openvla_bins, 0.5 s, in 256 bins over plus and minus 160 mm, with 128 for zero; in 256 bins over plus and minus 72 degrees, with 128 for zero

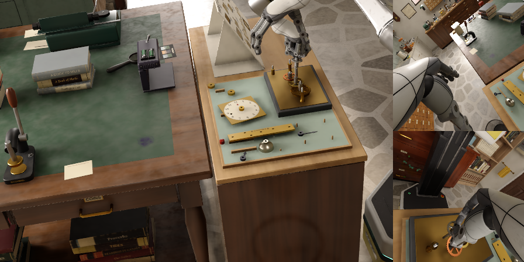R 346 -254 2007, 16 79 59, 81 24 -54, 0, tips 18 39 122, 19 61 124, 7 49 68, -11 46 61. L 214 -225 1476, 13 79 60, 99 -15 -1, 104, tips 9 10 133, 25 -112 135, 6 -113 135, -11 -113 131. Base. Camera 1172, -13 -79 -60

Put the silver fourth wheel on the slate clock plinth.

129 128 129 128 128 128 0 128 127 129 128 129 129 128 128 131 128 127 131 128 128 128 128 128 128 255 128 128 128 128 128 128 128 128 128 128 128 128 128 128 128
